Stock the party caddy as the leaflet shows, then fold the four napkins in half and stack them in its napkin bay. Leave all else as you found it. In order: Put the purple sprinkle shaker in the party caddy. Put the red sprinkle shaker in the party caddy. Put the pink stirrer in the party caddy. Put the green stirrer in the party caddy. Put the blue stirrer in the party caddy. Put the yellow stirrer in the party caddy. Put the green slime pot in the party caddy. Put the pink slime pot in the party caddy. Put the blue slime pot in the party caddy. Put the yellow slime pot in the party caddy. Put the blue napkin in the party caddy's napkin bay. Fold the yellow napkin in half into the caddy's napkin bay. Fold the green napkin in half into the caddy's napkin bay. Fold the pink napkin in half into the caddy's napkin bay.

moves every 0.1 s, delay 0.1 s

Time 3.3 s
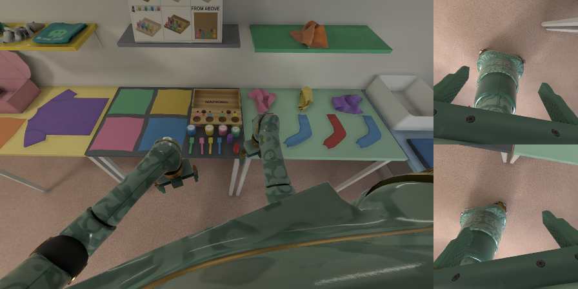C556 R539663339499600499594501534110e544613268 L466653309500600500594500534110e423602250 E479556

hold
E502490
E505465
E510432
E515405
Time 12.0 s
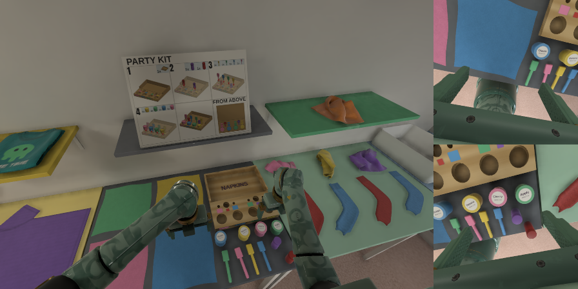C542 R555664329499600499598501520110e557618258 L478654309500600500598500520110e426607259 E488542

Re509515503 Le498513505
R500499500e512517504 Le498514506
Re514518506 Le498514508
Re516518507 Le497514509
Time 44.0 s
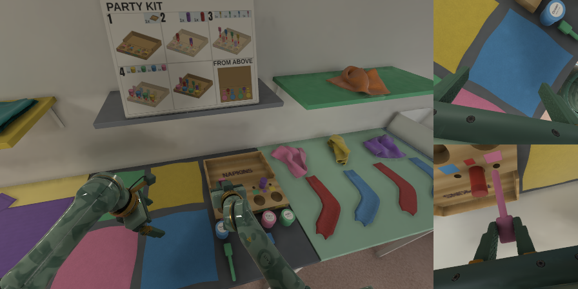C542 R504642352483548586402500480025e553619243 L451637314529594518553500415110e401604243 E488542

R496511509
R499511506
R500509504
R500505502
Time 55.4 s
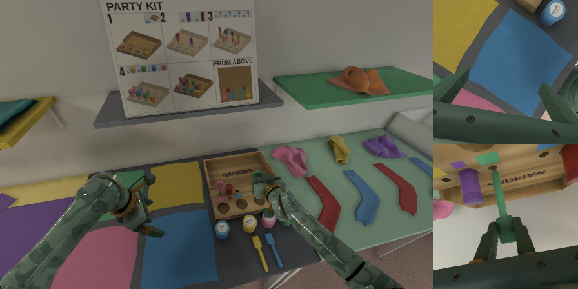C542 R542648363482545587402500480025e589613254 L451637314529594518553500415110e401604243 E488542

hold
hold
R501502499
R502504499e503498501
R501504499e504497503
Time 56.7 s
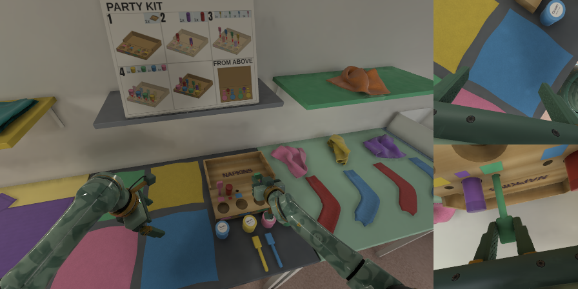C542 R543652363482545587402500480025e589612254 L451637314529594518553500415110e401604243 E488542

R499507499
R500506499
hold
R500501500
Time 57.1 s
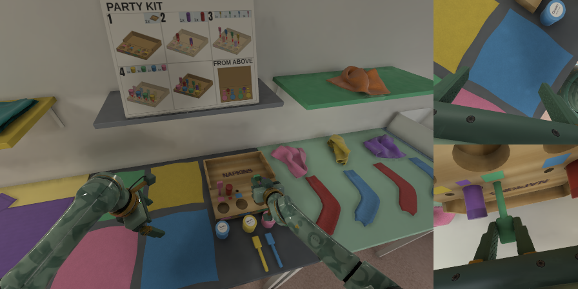C542 R543654363482545588402500480025e588613254 L451637314529594518553500415110e401604243 E488542

hold
hold
R500499499500500500517
hold
hold
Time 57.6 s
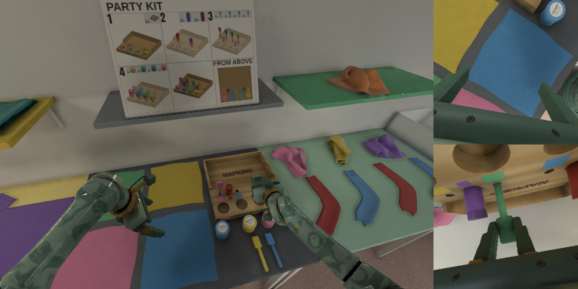C542 R543654363482545587402500480039e588613254 L451637314529594518553500415110e401604243 E488542

hold
hold
hold
hold
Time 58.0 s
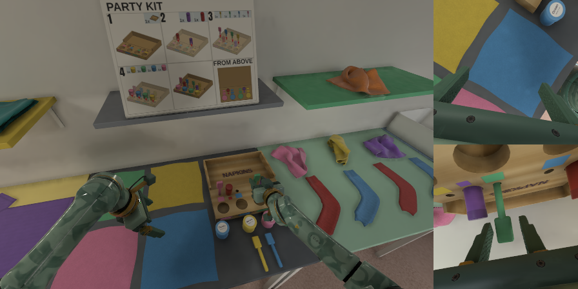C542 R543654363482545587402500480042e588613254 L451637314529594518553500415110e401604243 E488542

hold
R502497490
R504494480
R506493475498501500500
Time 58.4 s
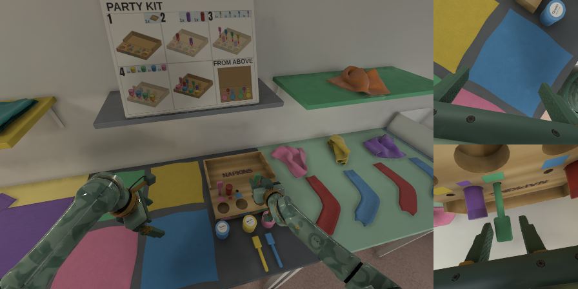C542 R543654361482545587402500480042e589613252 L451637314529594518553500415110e401604243 E488542

R506494474496502500500
R504497479491504500500
R503500483486506500500
R503501485483507500500
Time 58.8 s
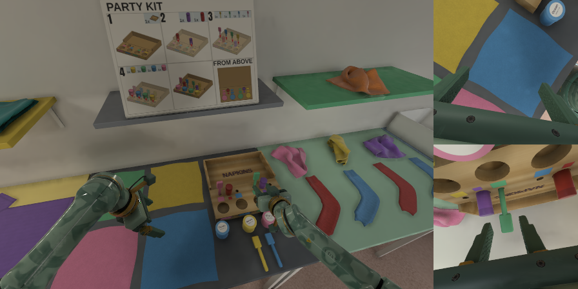C542 R545652350486554583401498485042e595610247 L451637314529594518553500415110e401604243 E488542

R502501484482508500500
R502501484483508500500
R502502483483507500500
R502501484483507499500
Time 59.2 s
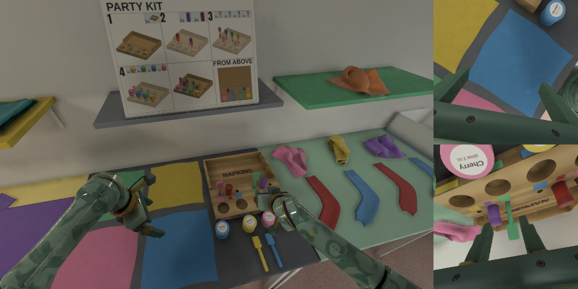C542 R546652343494573568400495497042e597609252 L451637314529594518553500415110e401604243 E488542

R502501483482507499500
R502500483482507500500
R502500483483507500500e496499514
R502501483483507500500e491502511
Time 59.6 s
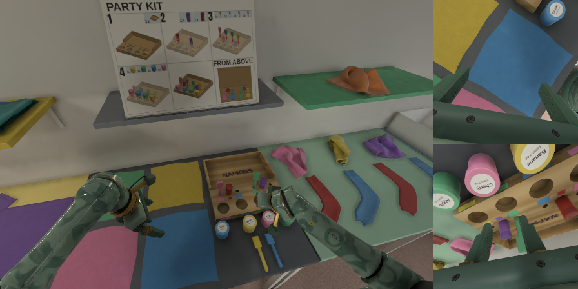C542 R547652335501588547400496508042e597608258 L451637314529594518553500415110e401604243 E488542

R502502483482507500500e489503510
R501503483482503499500e491502510
R501505483483498499500e493501509
R501507483483495499500e493502508
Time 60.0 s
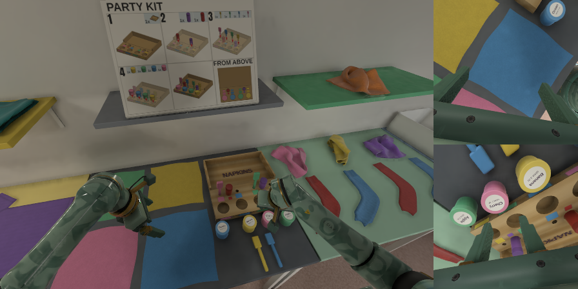C542 R548654328503597523401500515042e593609261 L451637314529594518553500415110e401604243 E488542

R501509484483493499500e492502507
R501510484484492499500e492502507
R502510484484492499500e493501507
R502510484484492500500e493500509
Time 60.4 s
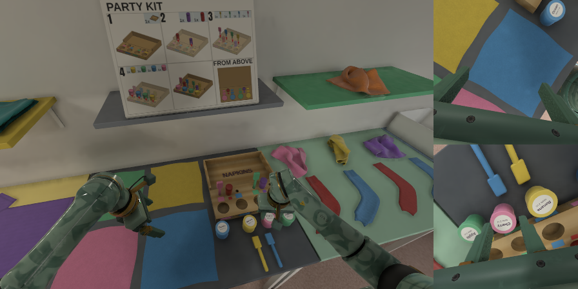C542 R548658320503600499400503503042e590609264 L451637314529594518553500415110e401604243 E488542

R502509484483492500500e494499510
R502509484483492500500e494499511
R502509485484492500500e495498512
R502509485484492499500e494497513
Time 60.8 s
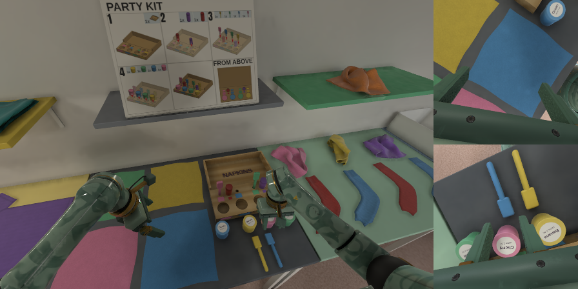C542 R549662313505596474401502490042e588609269 L451637314529594518553500415110e401604243 E488542

R502510487485492499500e492498513
R502515491490494500500e488502506
R501519495494497500500e484506498
R500520498e481509495
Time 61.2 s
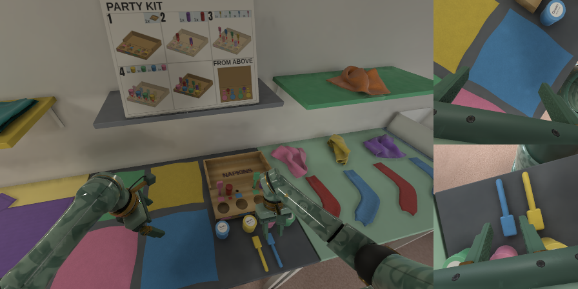C542 R550668308509590457402500479042e582610271 L451637314529594518553500415110e401604243 E488542

R500520501e481509493
R500516501e485507494
R500510500e490505496
Re494503497
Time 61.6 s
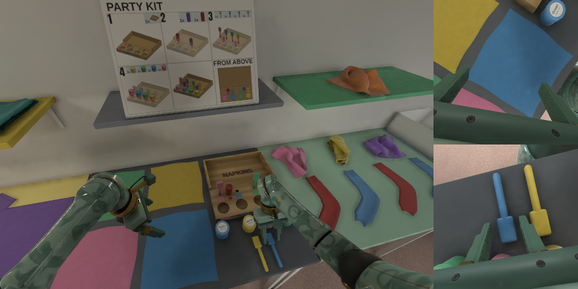C542 R550676309509589455402499479042e576613269 L451637314529594518553500415110e401604243 E488542

R500501500
hold
hold
R500499500500500500472
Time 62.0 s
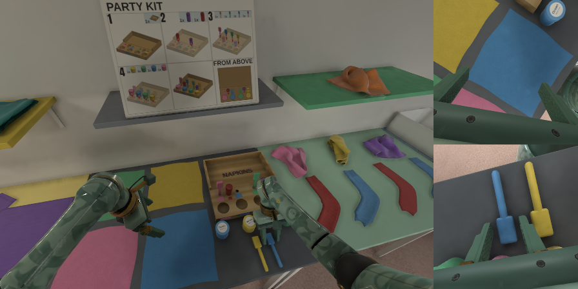C542 R550677309509589456402499479042e575613269 L451637314529594518553500415110e401604243 E488542

hold
hold
hold
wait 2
R500490500
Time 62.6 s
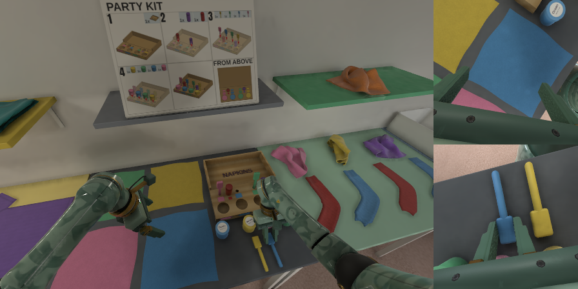C542 R550676309509589456402499479025e575613269 L451637314529594518553500415110e401604243 E488542

R500479500e509497501
R499474501501500500500
R497474503503501500500
R495479507508501501500
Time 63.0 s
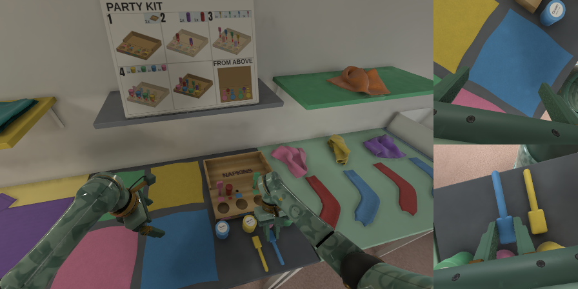C542 R549668309509590458402500479025e580611269 L451637314529594518553500415110e401604243 E488542

R493484509513502502500
R491487511516503502500
R491488512517503502500
R490487513516502503500
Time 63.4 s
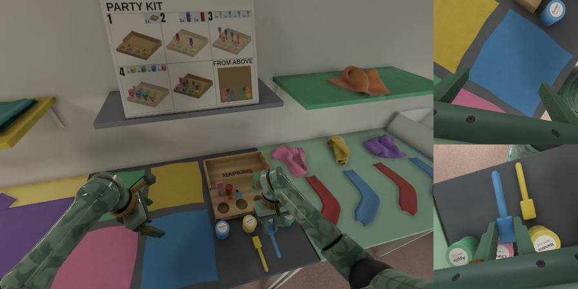C542 R546661314505597477401501483025e579614263 L451637314529594518552500415110e401604243 E488542

R490486513516502503500
R491486513517503502500
R491487513517503502500
R490486513517502502500
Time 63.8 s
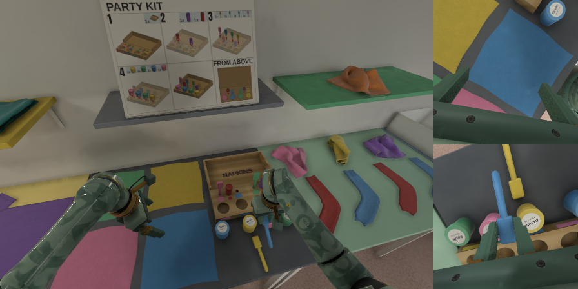C542 R542655320501600502401501487025e574617256 L451637314529594518553500415110e401604243 E488542

R490486513517502502500
R491485514517503502500
R491485513517503502500
R491487514517502502500
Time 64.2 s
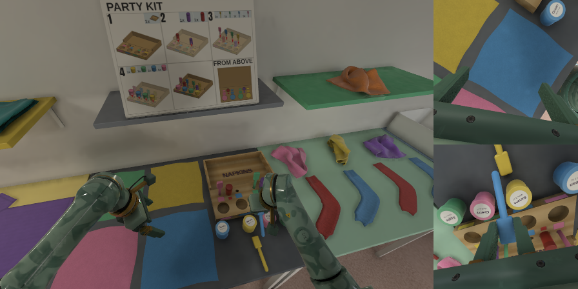C542 R538648326498596527400501491025e566619248 L451637314529594518553500415110e401604243 E488542

R491489516518501502500
R490492518517500503500
R489495521517498503500
R489497523517496502500
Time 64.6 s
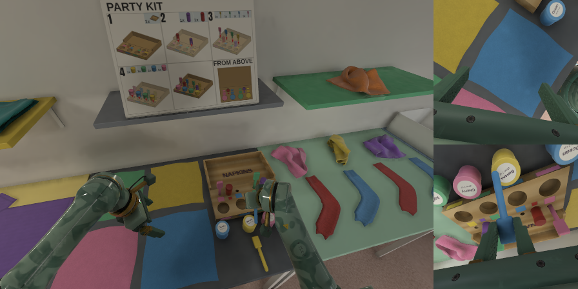C542 R534644334495586551400499492025e559620241 L451637314529594518553500415110e401604243 E488542

R489498524517496502500e497500492
R489499524517496503500e503500496
R488499523518496503500e503500497
R488499523518496502500
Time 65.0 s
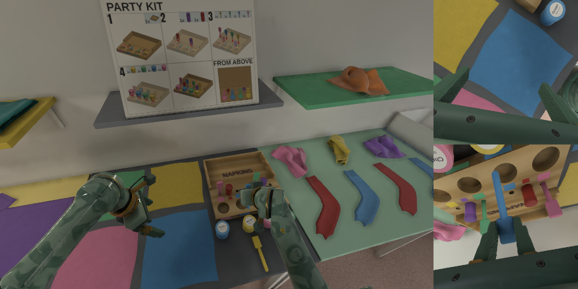C542 R529644345490570570401499487025e559620239 L451637314529594518553500415110e401604243 E488542

R489499522517496502500
R489499522516496503500
R491501520515497503500e502500505
R494506514509498502500e506500508
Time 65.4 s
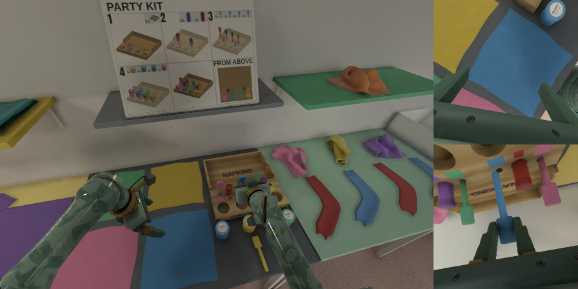C542 R524643355484550585402499481025e558620240 L451637314529594518553500415110e401604243 E488542

R497511509e509500510
R499511507501499500500e508500510
R499509504e506500507
R500506502e503500504
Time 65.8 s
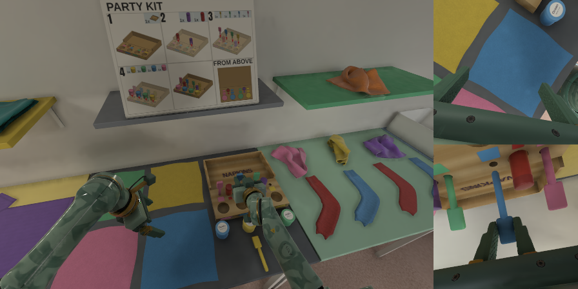C542 R523647359482545588402499480025e561620244 L451637314529594518553500415110e401604243 E488542

Re501500502
hold
hold
R500501499
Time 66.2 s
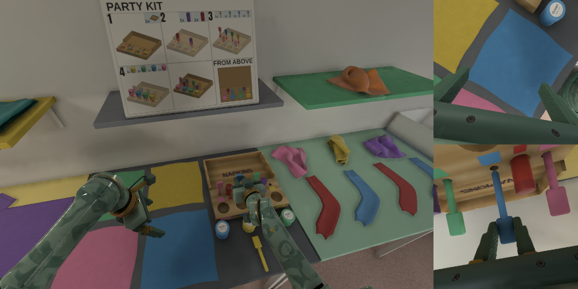C542 R523648359482545587402499480025e561620244 L451637314529594518553500415110e401604243 E488542

R500504499
R500505499
R500505499
R501504500
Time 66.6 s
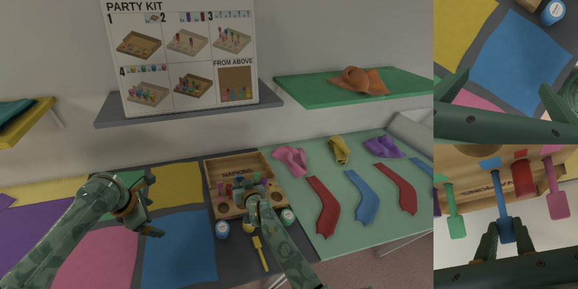C542 R523650359482545587402499480025e561620244 L451637314529594518553500415110e401604243 E488542

R501504500e503500502
Re504500502
hold
hold
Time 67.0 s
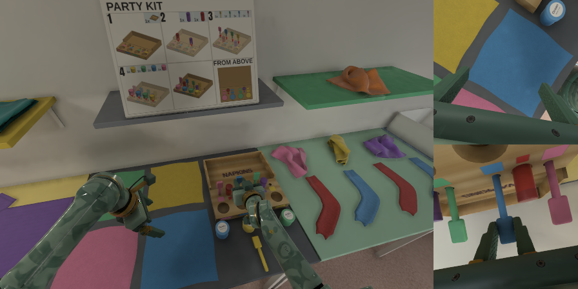C542 R523651359482545587402499480025e562620244 L451637314529594518553500415110e401604243 E488542

hold
R500502500
R500505500
R500505500
R500505499
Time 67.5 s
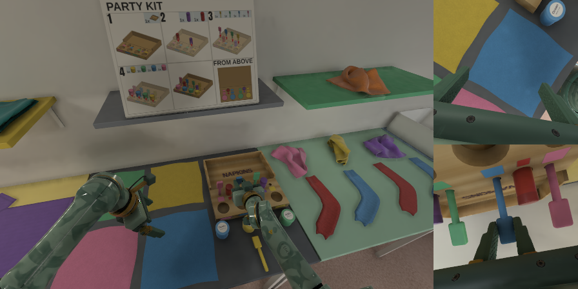C542 R523653359482545587402499480025e561620245 L451637314529594518553500415110e401604243 E488542

R500505499
R500505500e502499502
Re503499503
hold
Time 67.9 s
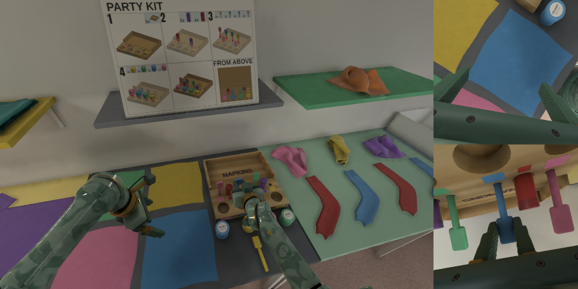C542 R523655359482545588402499480025e561620245 L451637314529594518552500415110e401604243 E488542

R500501499
hold
R500501499499500500517
hold
hold
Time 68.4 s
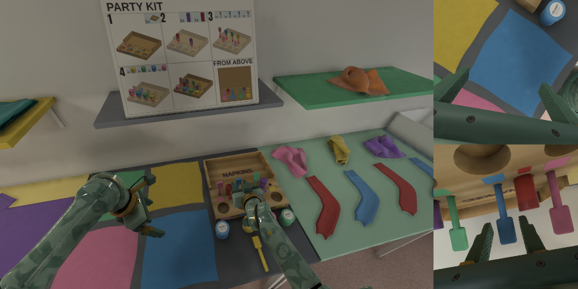C542 R523655359482545587402499480042e561620245 L451637314529594518553500415110e401604243 E488542

hold
hold
hold
hold
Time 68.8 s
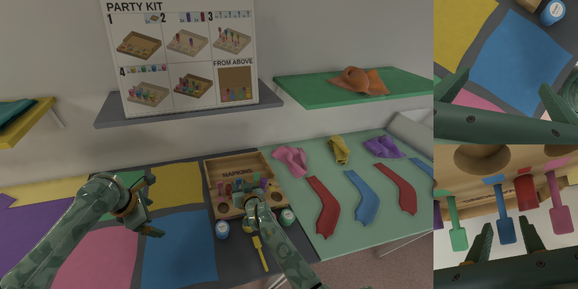C542 R523655359482545587402499480042e562620245 L451637314529594518553500415110e401604243 E488542

R502497491
R504494481
R506493475499501500500
R507494475497501499500
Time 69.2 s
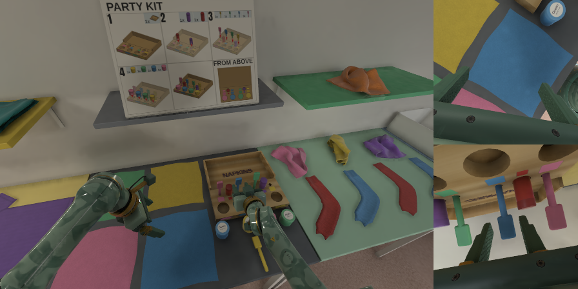C542 R525653352482546587402499480042e564619238 L451637314529594518552500415110e401604243 E488542

R506496479492502498500
R505500484486503498500
R505501486484504499500
R505500486483504499500
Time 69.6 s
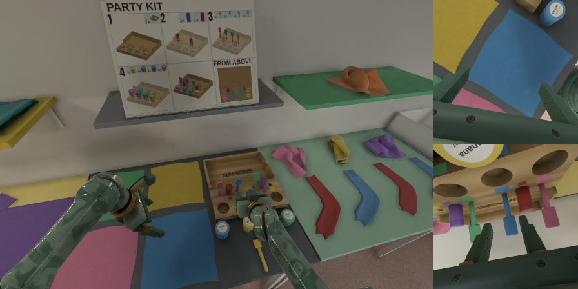C542 R527653344487561578401498485042e568619236 L451637314529594518553500415110e401604243 E488542

R505500485483504498500
R505501484483504498500
R505500484483504498500
R506500484482504498500
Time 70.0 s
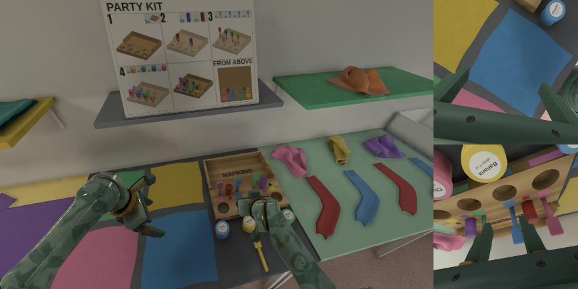C542 R529653336493579561400497491042e569619240 L451637314529594518553500415110e401604243 E488542

R506500484482504498500
R505499484483504498500
R505500484483504498500
R504502484483504498500
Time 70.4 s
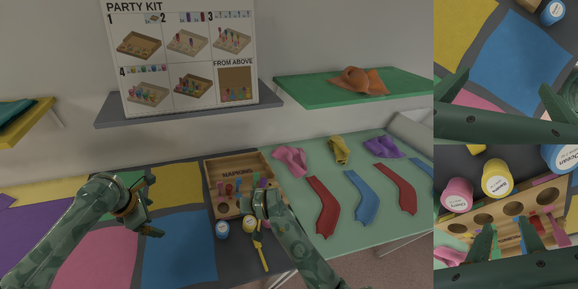C542 R532653329498592539400498498042e570619248 L451637314529594518553500415110e401604243 E488542

R504503484483502498500
R505505484482499498500
R504508484482497498500
R504509484483496498500
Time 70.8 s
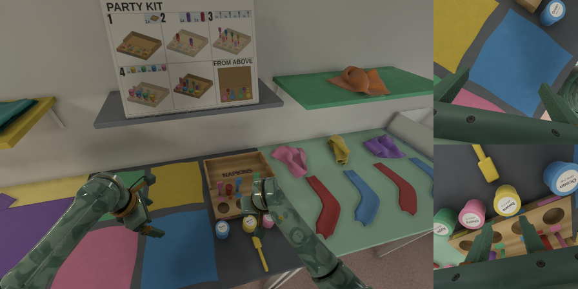C542 R533655322500599514400501497042e573617256 L451637314529594518553500415110e401604243 E488542

R504510484483495498500
R504510484483495498500
R504510484483496498500e501496514
R504510484483496499500e499497513
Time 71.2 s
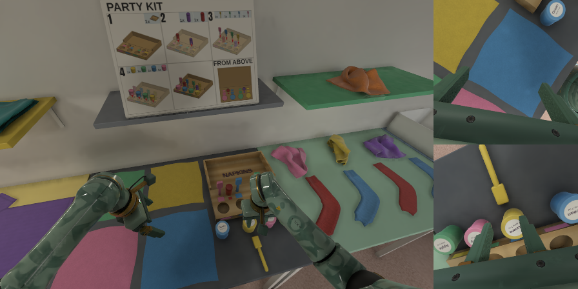C542 R535660315503599489401502490042e576615263 L451637314529594518553500415110e401604243 E488542

R503509484483495499500
R504509485483495498500
R504510486483495498500
R504511487485496499500
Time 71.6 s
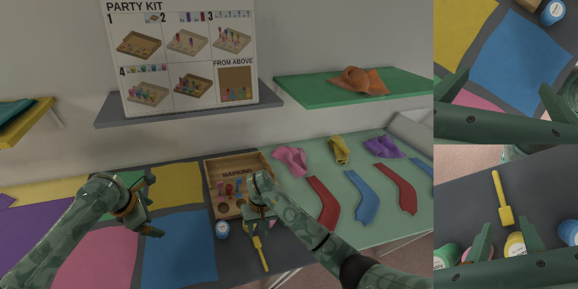C542 R537664308507593464402501482042e576612270 L451637314529594518553500415110e401604243 E488542

R503514491491498499500
R501519496496499499500
R500521499e482507492
R500519501e482506491
